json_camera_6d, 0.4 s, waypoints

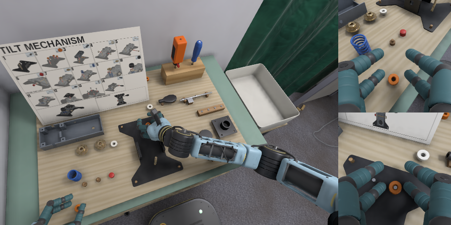R -87 35 710, -56 -26 79, 77 -52 37, 29, tips 19 -23 131, 19 22 131, -19 22 131, -19 -22 131. L -277 275 526, 36 -36 86, 86 49 -15, 30, tips 19 23 131, 19 -23 131, -19 -23 131, -19 24 131. Base. Camera 692, 11 -47 -87
{"right": {"position": [-0.087, 0.035, 0.710], "rotation": [-0.316, -0.814, -0.487, 0.769, -0.521, 0.372], "gripper": 0.029, "thumb": [0.019, -0.023, 0.131], "index": [0.019, 0.022, 0.131], "middle": [-0.019, 0.022, 0.131], "ring": [-0.019, -0.022, 0.131]}, "left": {"position": [-0.277, 0.275, 0.526], "rotation": [0.363, -0.794, -0.487, 0.861, 0.486, -0.152], "gripper": 0.030, "thumb": [0.019, 0.023, 0.131], "index": [0.019, -0.023, 0.131], "middle": [-0.019, -0.023, 0.131], "ring": [-0.019, 0.024, 0.131]}, "base": [0.000, 0.000, 0.000]}

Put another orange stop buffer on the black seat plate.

{"right": {"position": [-0.087, 0.035, 0.710], "rotation": [-0.316, -0.814, -0.487, 0.769, -0.521, 0.372], "gripper": 0.029, "thumb": [0.019, -0.023, 0.131], "index": [0.019, 0.022, 0.131], "middle": [-0.019, 0.022, 0.131], "ring": [-0.019, -0.022, 0.131]}, "left": {"position": [-0.282, 0.290, 0.557], "rotation": [0.361, -0.797, -0.485, 0.857, 0.488, -0.164], "gripper": 0.030, "thumb": [0.019, 0.023, 0.131], "index": [0.019, -0.023, 0.131], "middle": [-0.019, -0.023, 0.131], "ring": [-0.019, 0.024, 0.131]}, "base": [0.000, 0.000, 0.000]}
